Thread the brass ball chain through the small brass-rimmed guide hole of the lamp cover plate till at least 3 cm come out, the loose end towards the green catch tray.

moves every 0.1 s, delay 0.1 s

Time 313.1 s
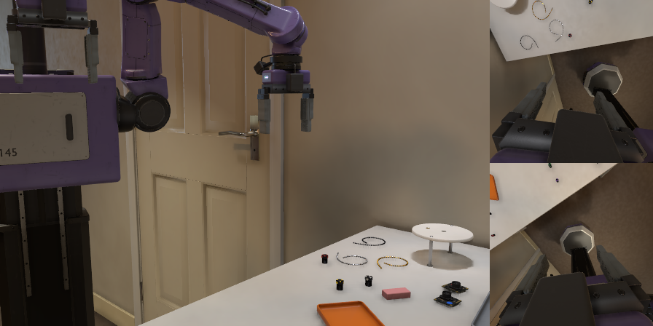C509 R429497433500600500410500456094e348464430 L523523507500600500410500457094e445440519

hold
B504500500
B515500500
B530500500
B544500500
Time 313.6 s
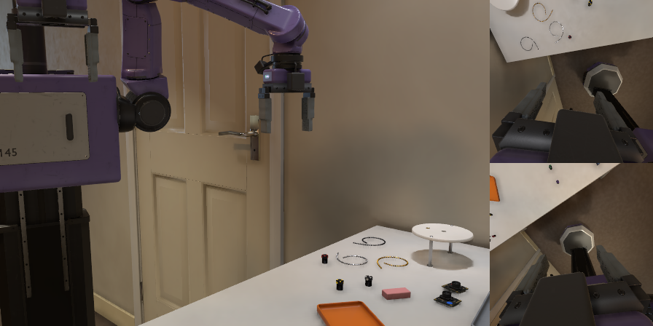C509 R430496431500600499410500456094e349464428 L524523505500600500410500456094e446440517

B555500500
B561500499
B563500499
B560500499
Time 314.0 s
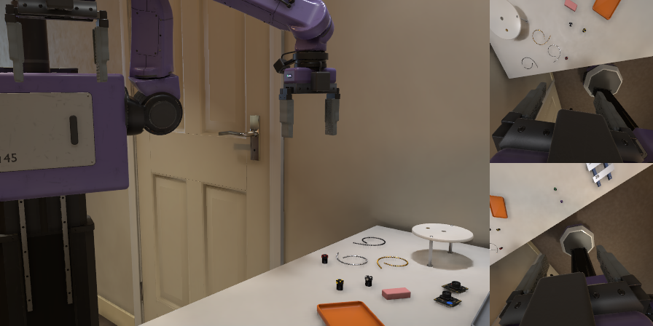C509 R441497409500600500410500456094e358464409 L535523483500600500410500457094e455440499

B554500500
B543500500
B529500500
B514500500
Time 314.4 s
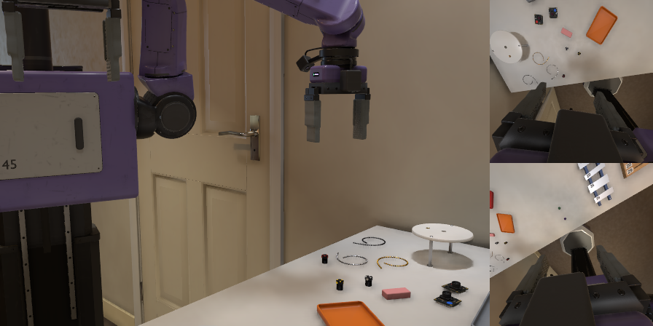C509 R450497390500600501410500456094e368464389 L544524464500600501410500457094e465440479

hold
hold
hold
hold
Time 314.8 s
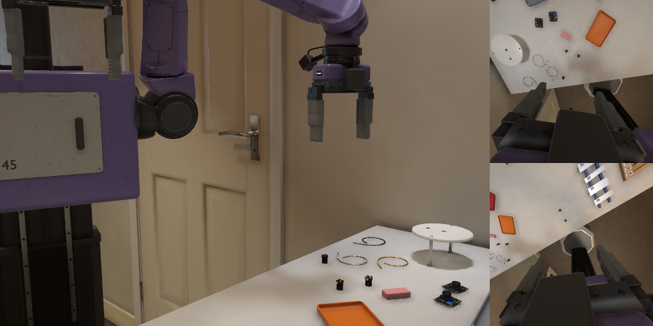C509 R450497390500600500410500456094e369464386 L544523464500600500410500457094e466440475

hold
L506505502500501500495e506502494
L512510508500503500484e512505487
L522520513500505500500e523509478
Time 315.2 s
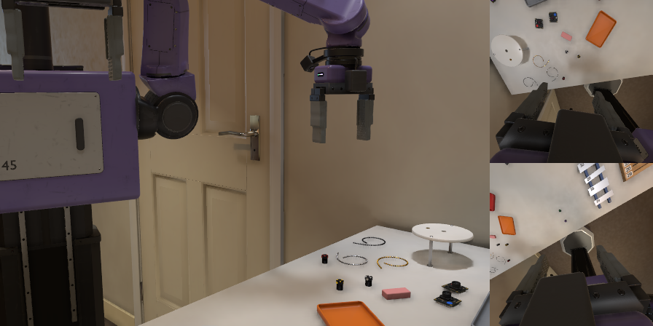C509 R450497389500600500410500456094e369464386 L545524463500600500410500457078e467440475

L529530516500507500486e532514471
L534540517500509500500e540519470
L534547518500510499486e545520480
L532552517500510499500e548520492
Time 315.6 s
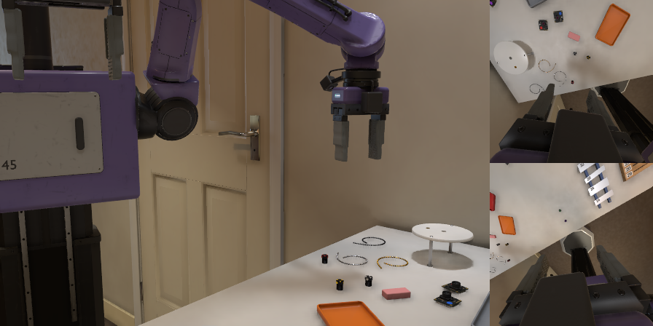C509 R450497389500600500410500456094e369464386 L555535469499600500406499466051e477444466

L527556516500510499486
L522559513500510499500
L518561510500511499486
L514562507500511499500
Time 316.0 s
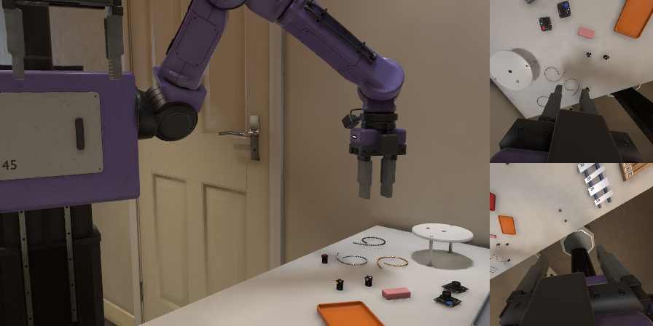C509 R450497389500600500410500456094e369464386 L565555474499600500403499478023e495452465

L510562505500510499500e537528502
L506556503500509499500
L503548502500508499500
L502533500500506499500
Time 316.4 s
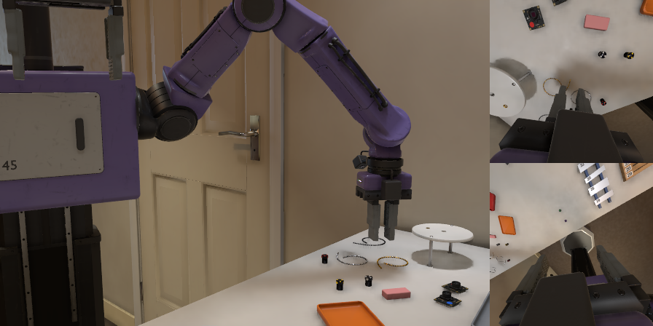C509 R450497389500600500410500456094e369465386 L568576476499600500401499490022e509461466

L500521500500504499497
L500511499500502499497
hold
L500502500
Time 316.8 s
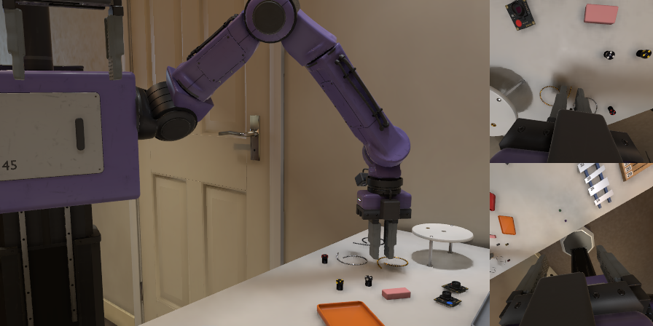C509 R450497389500600500410500456094e369464386 L569584476500600500400500494019e514466467

L500501500
hold
hold
hold
L500502499
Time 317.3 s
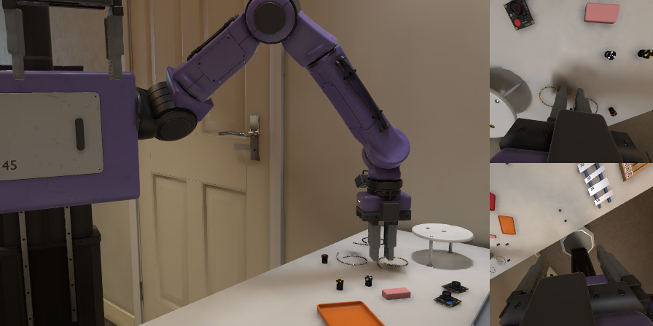C509 R450497389500600500410500456094e369464386 L569585476500600500400500494019e514466468

L500506498500500500495
L501511498
L501513499
L500512500
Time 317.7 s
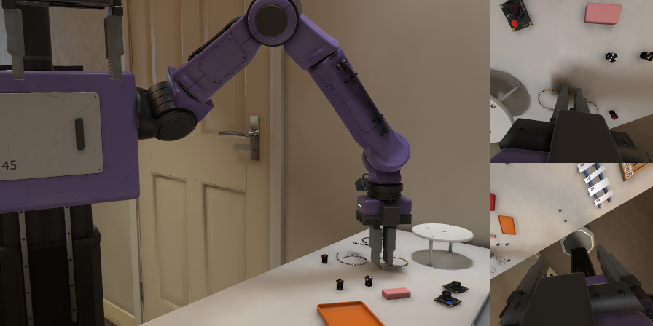C509 R450497389500600500410500456094e369464386 L569587476500600500400500495014e515468467

L499509500
hold
hold
hold
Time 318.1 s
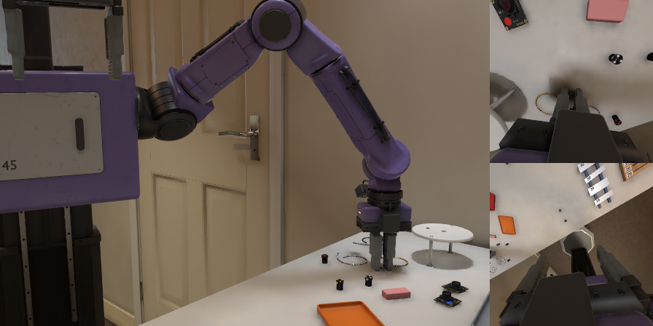C509 R450497389500600500410500456094e369464386 L569590476500600500400500494014e517470468

L500500500500500500486
hold
L500501500500500500507
hold
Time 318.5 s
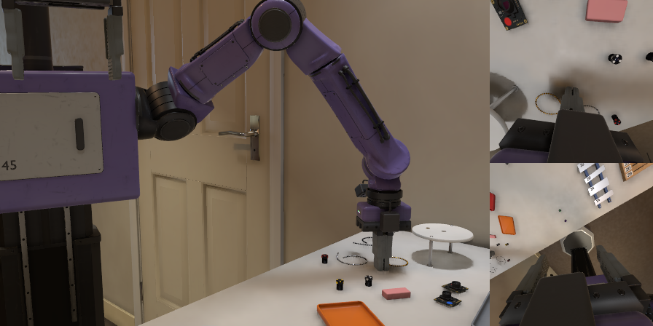C509 R450497389500600500410500456094e369464386 L569590476500600500400500495004e517470468

hold
hold
hold
L500500500500500500493
hold
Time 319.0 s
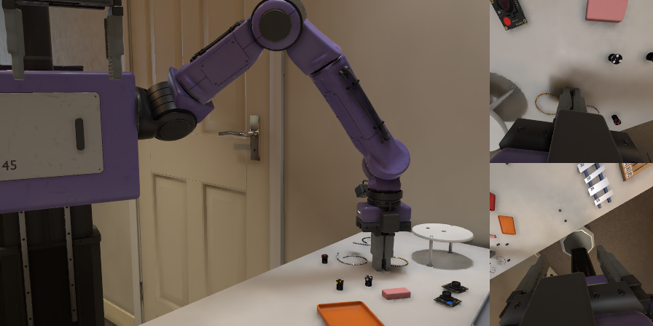C509 R450497389500600500410500456094e369464386 L569590476500600500400500494007e517470468

hold
hold
L501491501
L502481501500500499500
L503468502
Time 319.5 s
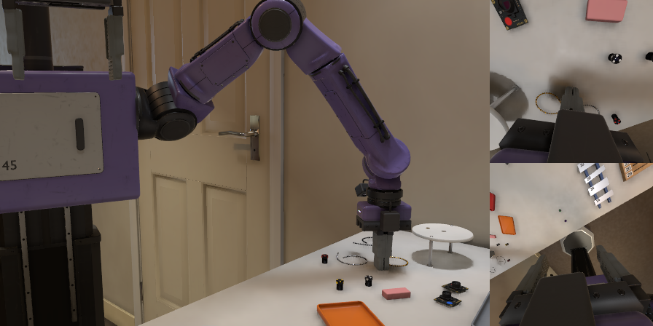C509 R450497389500600500410500456094e369464386 L569587476500600500400500495001e515468468

L504459503
L505450504
L506444505e477477502
L506441505e476478502
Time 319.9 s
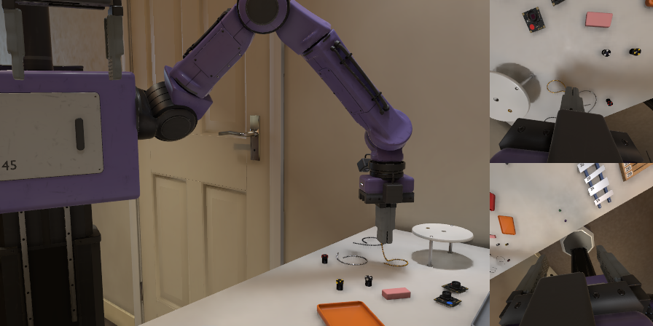C509 R450497389500600500410500456094e369464386 L571571477501600500400501494001e508460469

L505440504e477480503
L504441503e478481505
L503442502e479483506
L504444502e482486506
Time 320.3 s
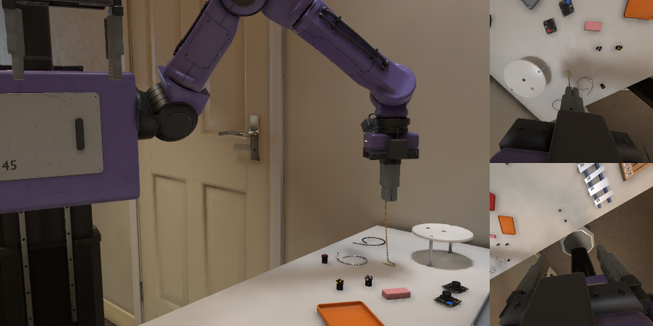C509 R450497389500600500410500456094e369464386 L572552478501600500400501494001e502454470

L506447502e486489507
L511453504e494494508
L516459505e502498509
L523468508e513504510
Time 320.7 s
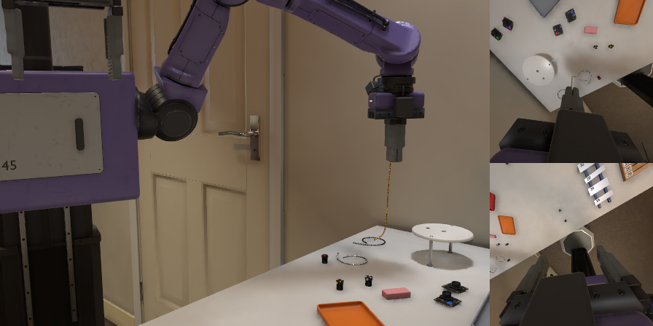C509 R450497389500600500410500456094e369465386 L575534479501600500400501494001e496450472

L530477510e521509512
L536488513e529515513
L539495513e533520514
L538500513e533523514
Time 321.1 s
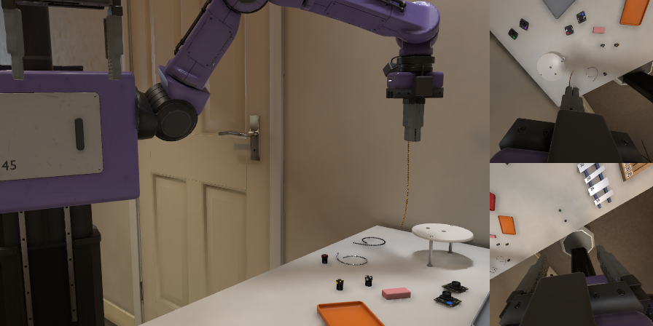C509 R450497389500600500410500456094e369465386 L586526483500600500400500494001e502452476

L535501512e531524514
L529503510e526522511
L523504508e521519509
L515505505e514514506
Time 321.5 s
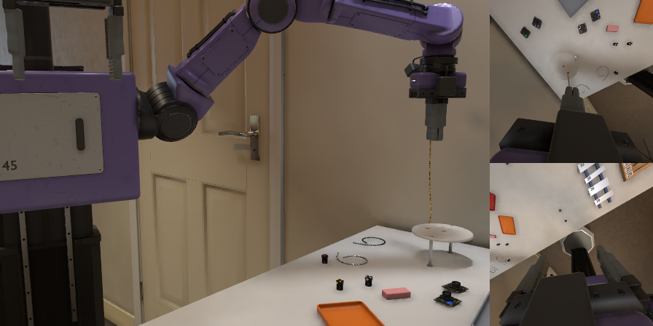C509 R450497389500600500410500456094e369465386 L598526487500600500400500494001e514461481

L510506503e509510504
L504505502e504504501
L500504502e501500500
L496502502e498496499
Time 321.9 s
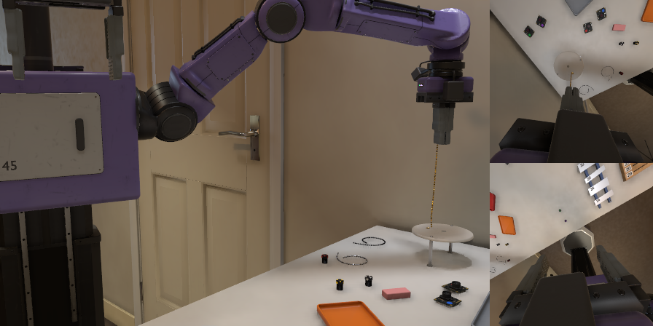C509 R450497389500600500410500456094e369464386 L601529489500600500400500494001e518465483

L495502503e496495499
L494501503e496495499
L495501504e496496500
L495500503e497496500
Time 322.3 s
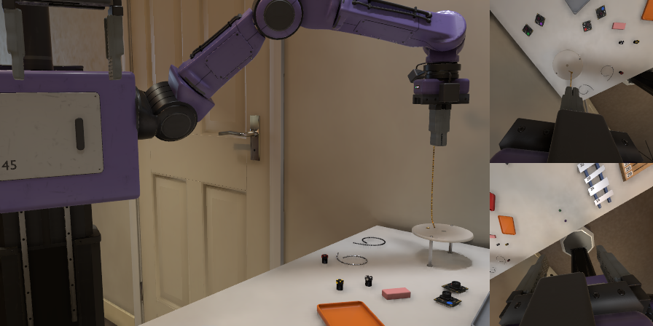C509 R450497389500600500410500456094e369465386 L599529490500600500400500494001e516463483

L496500503e497497500
Le498498500
L498500501
hold
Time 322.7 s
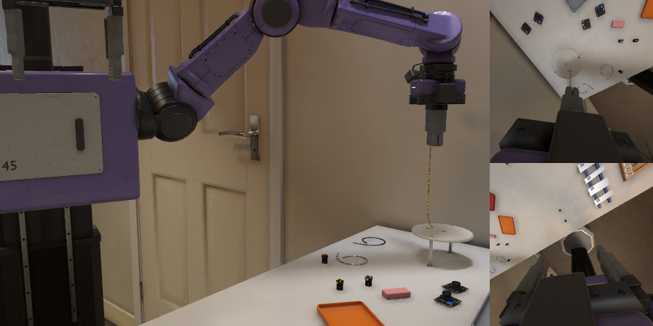C509 R450497389500600500410500456094e369465386 L598529490500600500400500494001e515462483

hold
hold
hold
hold
